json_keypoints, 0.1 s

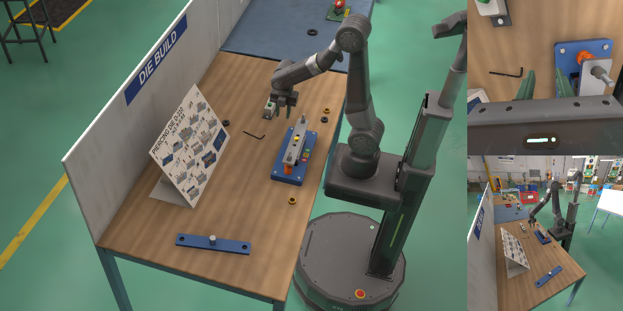R 413 -103 118, 0 0 -100, -100 0 0, 34. Base. Camera 82 1444 1493, 24 -65 -72, -95 -32 -2
{"arm": {"points": [413.2, -103.3, 238.5, 439.5, -103.1, 118.4, 385.9, -103.1, 118.6]}, "base": [0.0, 0.0, 0.000]}

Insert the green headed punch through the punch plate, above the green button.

{"arm": {"points": [443.9, -143.9, 226.1, 470.7, -144.5, 106.1, 417.1, -144.4, 106.1]}, "base": [0.1, -0.1, 0.000]}
